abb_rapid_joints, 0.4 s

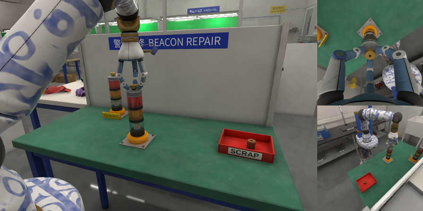R joints 33 42 70 80 -39 85 -173, 551 70 231, 0 -1 -100, -88 -47 1, 31, tips 0 -24 146, 20 12 146, -21 12 147. Torso joints 478. Base. Camera 18 -374 389, 80 51 -33, 53 -85 -3
MoveAbsJ [33.0,41.6,70.4,79.7,-39.2,85.4,-172.5], vmax, fine, tool0;
g_MoveTo 31.4;
Set_thumb [0.0,-23.5,146.4];
Set_index [20.5,11.7,146.5];
Set_middle [-21.0,11.6,146.8];
Set_torso [477.9];
Set_base [0.0,0.0,0.0];

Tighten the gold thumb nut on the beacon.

MoveAbsJ [33.0,41.5,70.4,79.8,-39.1,85.4,-172.4], vmax, fine, tool0;
g_MoveTo 20.7;
Set_thumb [0.0,-18.4,146.4];
Set_index [16.5,9.7,146.5];
Set_middle [-14.6,8.4,146.9];
Set_base [-0.1,0.1,0.0];
